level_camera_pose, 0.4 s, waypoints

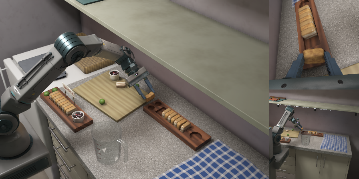R 64 888 1157, 56 68 -48, -81 32 -49, 43. Base. Camera 979, 0 60 80, 100 0 0
R516722539556568452419532451043 B500500500

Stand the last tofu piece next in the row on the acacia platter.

R531727529556552435422505438043
